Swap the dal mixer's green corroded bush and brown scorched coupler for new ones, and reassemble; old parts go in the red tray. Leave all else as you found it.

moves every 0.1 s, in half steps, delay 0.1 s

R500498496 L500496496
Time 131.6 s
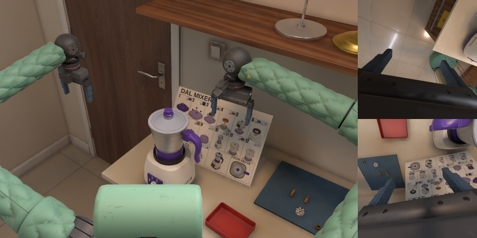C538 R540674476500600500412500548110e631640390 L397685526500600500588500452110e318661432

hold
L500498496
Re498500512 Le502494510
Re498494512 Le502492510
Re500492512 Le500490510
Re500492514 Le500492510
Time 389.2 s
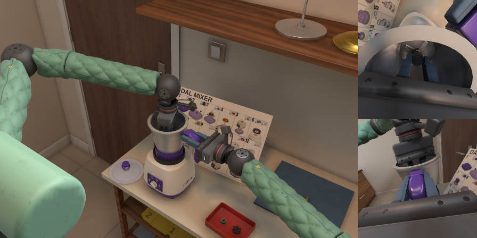C538 R503688472421500562562500579029e606688326 L487702484500600500461500408025e362632498

L500502497500600500500
L499502496502602499500e509518506
L499504496500600500500
L499506496500602500500e512520506
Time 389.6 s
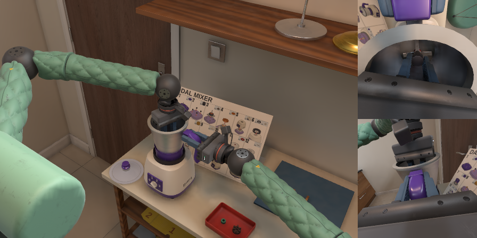C538 R502688472421500562562500579029e606688326 L487702484500600500409500458025e362634499

L500508497500604500500
L500510497500602500500e512520506
L498510497500600500500e511518505
L499512496500602500500e509520506
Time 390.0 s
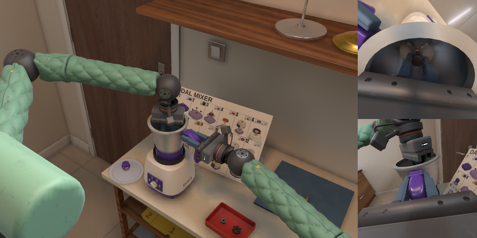C538 R502688472421500562562500579029e606688327 L487702484500600500405500530025e362636499

L500514497500604500500e507524507
L499516498500602500500e509522506
L497516500500602500500e506522505
L498518497500582500500e513522505
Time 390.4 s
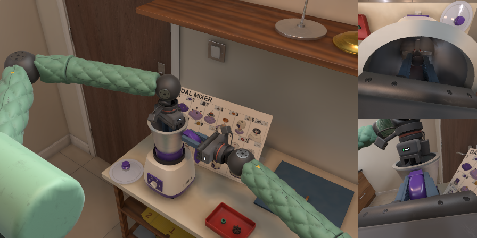C538 R502688472421500561561500579029e606688327 L487702484500600500450500587025e362639499

L499518498500544500500
hold
hold
L498510497
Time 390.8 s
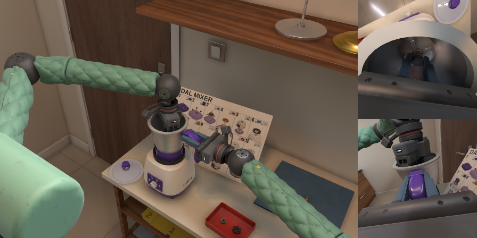C538 R503688472421500562562500579029e606688327 L487702484500600500467500594025e362640500

L498504497
L498500497
L498496497500500500517
hold
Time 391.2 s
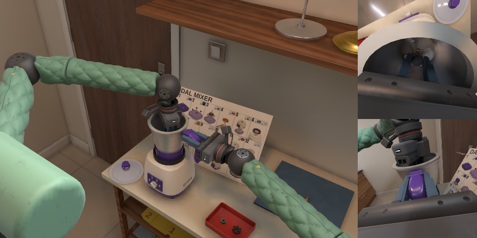C538 R503688472421500561561500579029e606688327 L487702484500600500468500595033e362640500

hold
hold
hold
hold
hold
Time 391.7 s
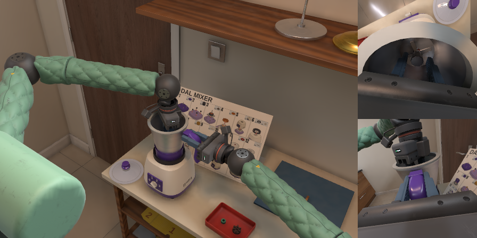C538 R502688472421500561561500579029e606688326 L487702484500600500467500594042e361639500

hold
hold
L502498496
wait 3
L500496497500462500500
L500496497500424500500e513494501
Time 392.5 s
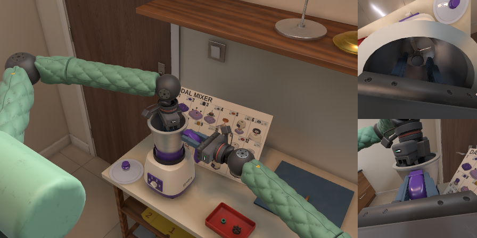C538 R502688472421500561561500579029e606688326 L487702484500600500458500591042e362640500

L500498497500406500500
L499496496500404500500e513494501
L498498497500406500500
L499496498501410502500e513490501
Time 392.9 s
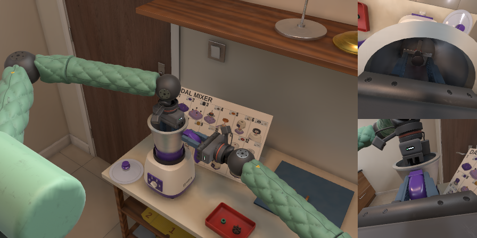C538 R502688472421500561561500579029e606688326 L487702484500600500410500543042e362637499

L500498497500424500500
L502496496500444500500
L500498497500470500500
hold
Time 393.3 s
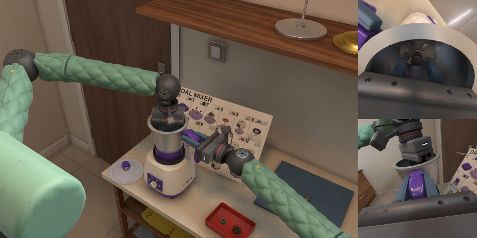C538 R502688472421500561561500579029e606688326 L487702484500600500400500503042e362636499

hold
L498496497500500500460
L498496497500500500460
L499498496500500500460
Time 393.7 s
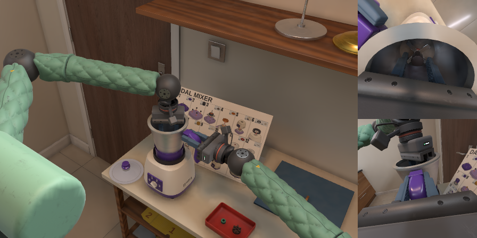C538 R502688472421500561561500579029e606688326 L487702484500600500400500502026e362636499

L500498497500500500474
hold
L500504497
L500510497
L500514497
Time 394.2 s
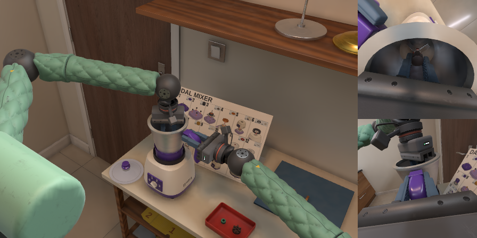C538 R502688472421500562562500579029e606688326 L487702484500600500400500502025e362636499

L500516497500508500500e517506503
L500516497500546500500e515512504
L500516497500586500500e513518505
L499516498500606500500e512524506
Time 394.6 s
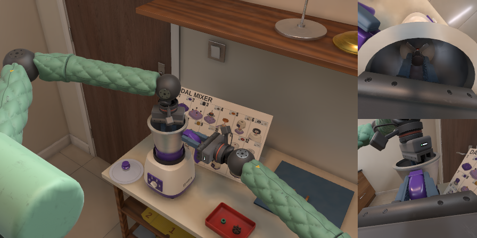C538 R503688472421500562562500579029e606688327 L488702484500600500405500531025e362636499

L499516498500616500500e509522506
L499516496500614500500e512524506
L498516497500606500500e513524505
L498516497500572500500
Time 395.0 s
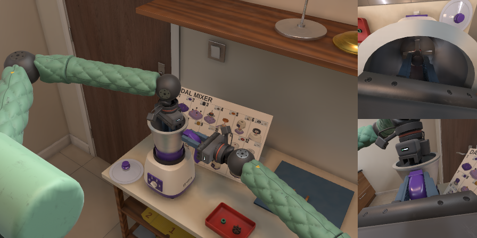C538 R502688472421500562562500579029e606688327 L487702484500600500462500592025e362639499

hold
L500516497500508500500
hold
hold
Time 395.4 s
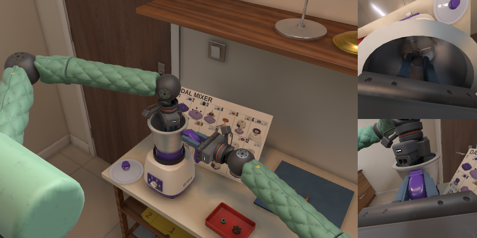C538 R502688472421500562562500579029e606688327 L487702484500600500467500594025e362639500

L500510497
L498504497
L498502497
L499498496500502500517
hold
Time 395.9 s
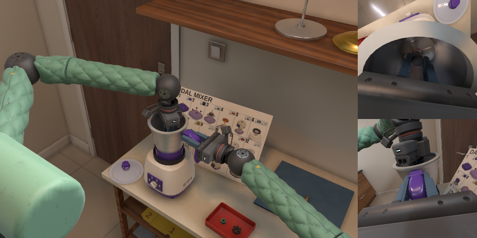C538 R503688472421500561561500579029e606689327 L487702484500600500467500594025e362639499

hold
hold
hold
hold
L500496497
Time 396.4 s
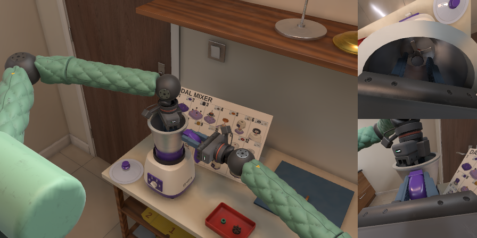C538 R502688472421500562562500579029e606688326 L487702484500600500468500595042e362639499

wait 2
L500486497
L500470497
L499444496
L499424496e509470496
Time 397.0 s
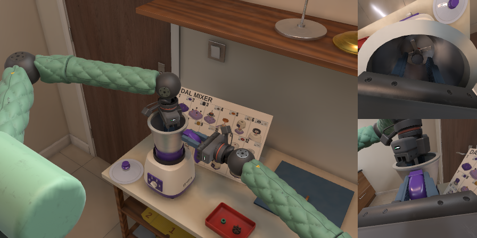C538 R502688472421500561561500579029e606688326 L488698484500600500468500595042e362637499

L500412497e515464494
L499408498501498502500e511466495
L487420499501492502500e501476494
L472430503500484500500e487480492
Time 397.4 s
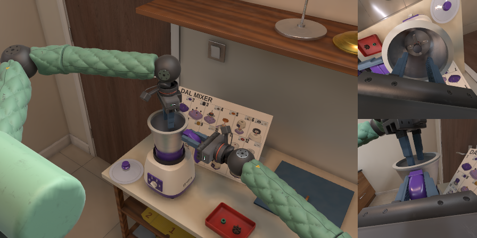C538 R502688472421500562562500579029e606688326 L487681484500600500467500594042e361629497

L442442512500470500500e456492490
L415458519500460500514e431502485
L399482523500450500500e414514483
L396504523500444500500e413526481
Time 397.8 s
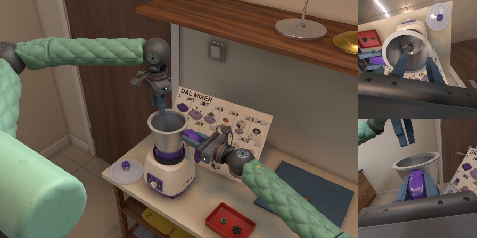C538 R502688472421500561561500579029e606688326 L471670488500600500441500581048e345629493

L405534521500438500500e417532480
L421558520500434500500
L439578514501432502500
L453592509500430503500
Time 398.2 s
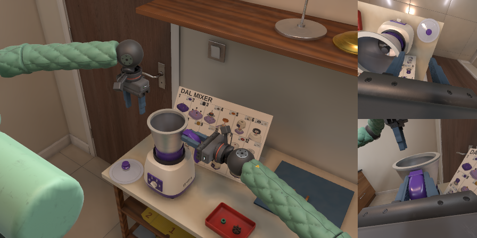C538 R502688472421500561561500579029e606688326 L454679492501600500413501550056e327637489

L465598506500430500500e477536495
L471604504500428500500
L478602503500430500500
L481604501500434500500
